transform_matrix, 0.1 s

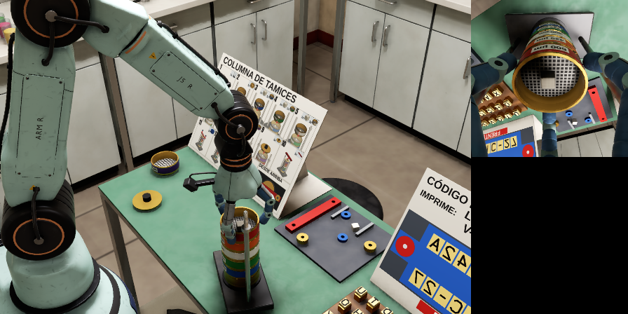R 331 -129 181, 0 -1 -100, 84 55 0, 79, tips 0 -47 147, 41 24 146, -42 24 146. Base. Camera -131 -763 922, 47 65 -59, 79 -61 -4
matrix: -0.547 0.837 0.002 0.331 0.837 0.547 -0.010 -0.129 -0.009 -0.004 -1.000 0.181; gripper: 0.079; thumb: 0.000 -0.047 0.147; index: 0.041 0.024 0.146; middle: -0.042 0.024 0.146
base: 0.000 0.000 0.000

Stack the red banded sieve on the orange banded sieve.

matrix: -0.547 0.837 0.002 0.331 0.837 0.547 -0.010 -0.129 -0.010 -0.004 -1.000 0.181; gripper: 0.089; thumb: 0.000 -0.053 0.147; index: 0.045 0.026 0.146; middle: -0.046 0.026 0.146
